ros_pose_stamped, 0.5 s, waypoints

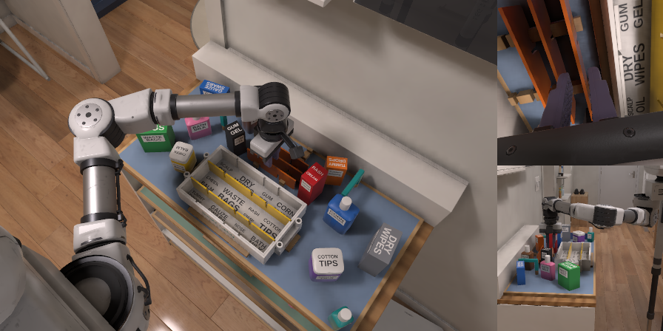R 727 35 95, 1 0 -100, -100 -1 -1, 19. Base. Camera 319 -255 908, 38 34 -86, 64 -77 -3
pose: {position: {x: 0.7266, y: 0.0348, z: 0.0946}, orientation: {x: -0.709, y: 0.705, z: -0.003, w: 0.001}}
gripper: {position: 0.0188}
base: {forward: 0.0000, left: 0.0000, turn_left: 0.000}

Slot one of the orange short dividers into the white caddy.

pose: {position: {x: 0.7267, y: 0.0351, z: 0.0613}, orientation: {x: -0.709, y: 0.705, z: -0.002, w: 0.001}}
base: {forward: 0.0000, left: -0.0001, turn_left: 0.000}
